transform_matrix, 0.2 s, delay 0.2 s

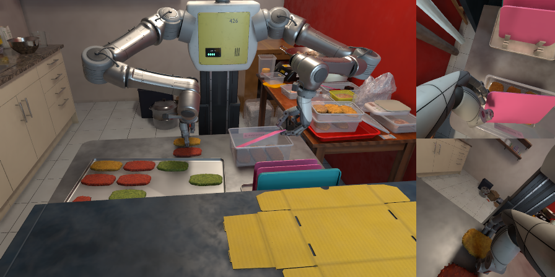R 346 -175 16, -2 0 -100, -100 -5 2, 57, tips 12 13 134, 26 86 135, 7 87 136, -10 43 71. L 466 190 121, -41 -59 -69, -41 -56 72, 17, tips 16 -34 134, 28 -66 135, 7 -69 135, -11 -45 66. Base. Camera 1420 -133 614, -87 4 -48, 5 100 -1
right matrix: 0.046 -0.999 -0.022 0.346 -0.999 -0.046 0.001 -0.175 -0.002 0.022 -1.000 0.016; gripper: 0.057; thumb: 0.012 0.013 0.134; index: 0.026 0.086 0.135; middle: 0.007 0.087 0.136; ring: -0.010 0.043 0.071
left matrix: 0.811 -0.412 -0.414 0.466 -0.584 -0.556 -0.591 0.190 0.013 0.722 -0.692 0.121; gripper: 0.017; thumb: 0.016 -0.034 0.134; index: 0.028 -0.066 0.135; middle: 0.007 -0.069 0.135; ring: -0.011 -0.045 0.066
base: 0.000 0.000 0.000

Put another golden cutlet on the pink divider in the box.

right matrix: 0.045 -0.999 -0.027 0.346 -0.999 -0.045 -0.001 -0.174 0.000 0.027 -1.000 0.014; gripper: 0.041; thumb: 0.012 0.021 0.134; index: 0.025 0.084 0.135; middle: 0.007 0.082 0.135; ring: -0.010 0.043 0.068
left matrix: 0.810 -0.416 -0.412 0.463 -0.586 -0.559 -0.587 0.257 0.014 0.717 -0.697 0.151; gripper: 0.016; thumb: 0.016 -0.035 0.135; index: 0.026 -0.066 0.135; middle: 0.007 -0.067 0.135; ring: -0.011 -0.043 0.071
